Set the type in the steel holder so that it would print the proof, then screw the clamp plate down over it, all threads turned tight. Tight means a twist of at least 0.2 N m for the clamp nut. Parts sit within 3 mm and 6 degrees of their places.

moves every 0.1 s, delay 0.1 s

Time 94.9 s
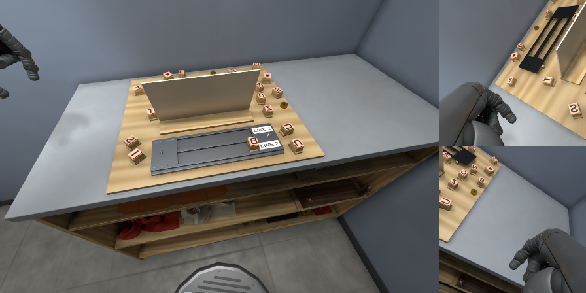C551 R604545302494600494490505599025t515519625i515574625m506543574r490540566l478539560e635554237 L409540319500600500472500404026t515481625i515426626m506456574r490460566l479461560e365544251 E507542

B542475540
B535479533
B526484525
B516489516
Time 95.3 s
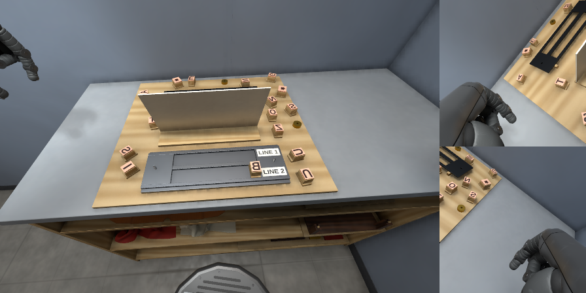C551 R604545302494600494490505599025t515519625i515574625m506543574r490540566l478539560e635554236 L409541319500600500472500404026t515481625i515426626m506456574r490460566l479461560e364544250 E507542

hold
hold
hold
L499500500
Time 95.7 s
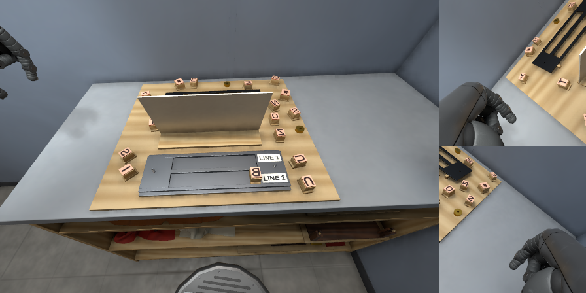C551 R604544302494600495490505599025t515519625i515574625m506543574r490540566l478539560e635554237 L409540319500600500472500404026t515481625i515426626m506456574r490460566l479461560e365544251 E507542

hold
hold
hold
hold
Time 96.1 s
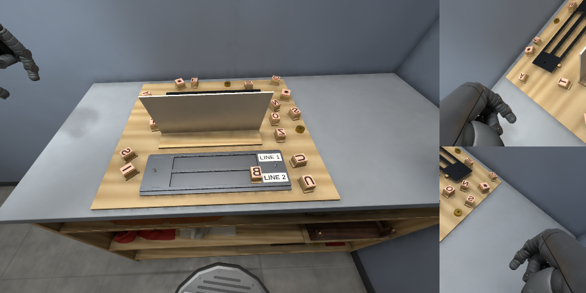C551 R604545302494600494490505599025t515519625i515574625m506543574r490540566l478539560e635554237 L409541319500600500472500404026t515481625i515426626m506456574r490460566l479461560e365544251 E507542

hold
Li500498500
Lt500507501i501490501m500499510
Lt500518501i501480501m499487533
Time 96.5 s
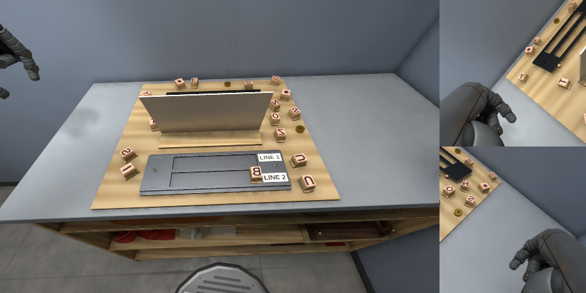C551 R604545302494600494490505599025t515519625i515574625m506543574r490540566l478539560e635554237 L409541319500600500472500404029t515483625i516422626m506457577r490460566l479461560e365544251 E507542

Lt500526499i504478500m498459547
Lt500523497i506481497m500447537
Li507489497m502452515
Lm502474502
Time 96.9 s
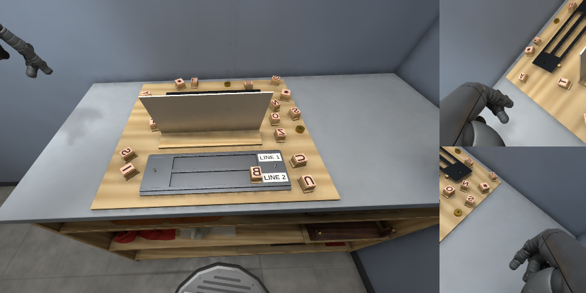C551 R604545302494600494490505599025t515519625i515574625m506543574r490540566l478539560e635554237 L409541319500600500472500404089t515509624i521398625m505411626r490460566l479461560e365544251 E507542

Lm501489499
hold
hold
L506494504500499500500t500491501i500509501m500504500
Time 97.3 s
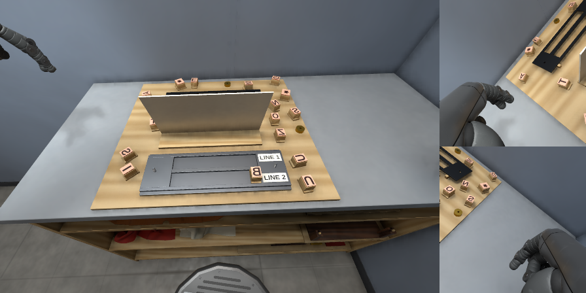C551 R604545302494600494490505599025t515519625i515574625m506543574r490540566l478539560e635554237 L409541319500600500472500404096t515512623i524395624m506394625r490460566l479461560e365544251 E507542

L513490509t500485501i500514501m500510500
L524490518500498499500t500484501i500515501m500512500
L534493525500497499500t500487500i500514500m500512500
L541496530500496499500t500486500i500513500m500512500
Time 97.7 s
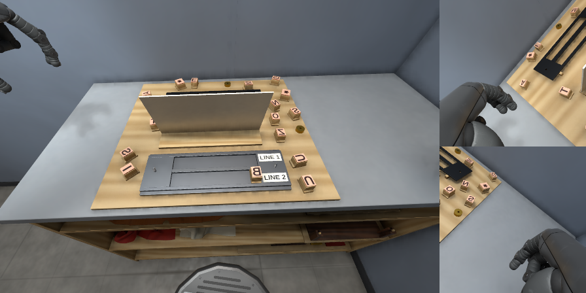C551 R604545302494600494490505599025t515519625i515574625m506543574r490540566l478539560e635554237 L418537326501600500475500403070t515495624i524413625m506407625r490460566l479461560e369539261 E507542

L543498532500496499500t500486500i500512500m500512500
L544499533500496498500t500488500i500512500m500512500
L544500532500496498500t500490500i500511500m500512500e527485536
L544500532500496498500t500493500i500505500m500512500e528485533
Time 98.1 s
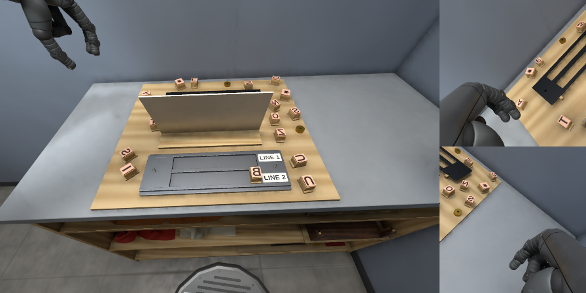C551 R604545302494600494490505599025t515519625i515574625m506543574r490540566l478539560e635554237 L433537338503600499480500402042t515481624i524427625m506420625r490460566l479461560e376535273 E507542

L544499532500496498500t500498500i500503500m500505500
L543499531500496498500t500498500m500505500
L543501531501496499500t501498500i500503500m500502500l500500499
L543503531501496499500t501487497i499507498m500506498r500500498l500500498
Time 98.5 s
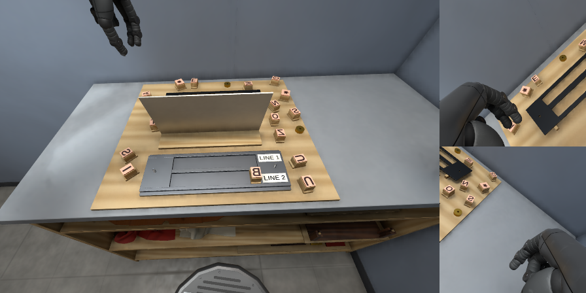C551 R604545303494600494490505599025t515519625i515574625m506543574r490540566l478539560e635554236 L454538354505600499486499401029t515475624i524432625m506430625r490460566l479461560e392529290 E507542

L542506531501496498500t500498500i500501500m500501500r500499500l500501500
L541511531501496498500t500503501i500498501r500500501e537497523
L540516530500496498500i500496501m500499501r500500501l500500501e537497520
L538521528500496498500e535503518
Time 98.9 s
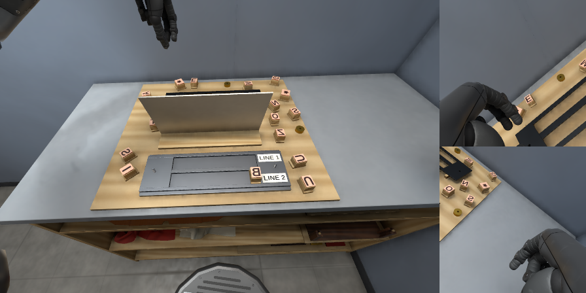C551 R604545302494600494490505599025t515519625i515574625m506543574r490540566l478539560e635554236 L469541365507600499491499400026t515473624i524433625m506432625r490460566l478461560e404527298 E507542

L535527526501496498500t500501500e532508517
L531535523501496498500
L526540519501496499500
L520545515501496498500
